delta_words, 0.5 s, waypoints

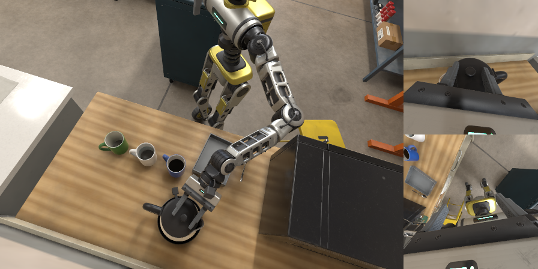R -6 424 688, 0 100 0, -47 0 88, 110. L 8 668 27, -52 46 -72, -80 1 59, 53. Camera 912, 8 90 42, 100 -9 0

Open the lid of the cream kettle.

R up 1 L left 1 down 1 near 1 tipaway 0 close 33
